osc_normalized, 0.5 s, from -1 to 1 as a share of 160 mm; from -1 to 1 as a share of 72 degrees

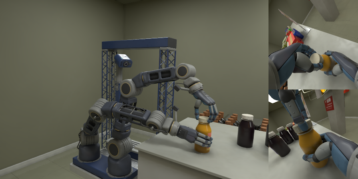R 221 622 1493, -75 57 -33, 60 80 0, 49, tips 13 9 104, 17 70 105, 3 72 105, -10 74 102. L 236 617 1576, 0 -1 -100, -14 -99 1, 37, tips 14 -14 104, 17 -62 105, 3 -64 105, -10 -58 102. Camera 1045 847 1794, -80 -59 -13, -59 80 2

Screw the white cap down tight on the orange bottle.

[0.000, 0.000, 0.000, 0.000, 0.000, 0.000, 0.14, 0.000, 0.000, 0.000, 0.000, 0.000, 0.000, 0.000, 0.000, 0.000, 0.000, 0.000, 0.000, -0.007, -0.020, -0.003, 0.002, 0.000, -0.549, 0.45, 0.000, 0.000, 0.000, 0.000, 0.000, 0.000, 0.000, 0.000, 0.000, 0.000, 0.000, 0.000]
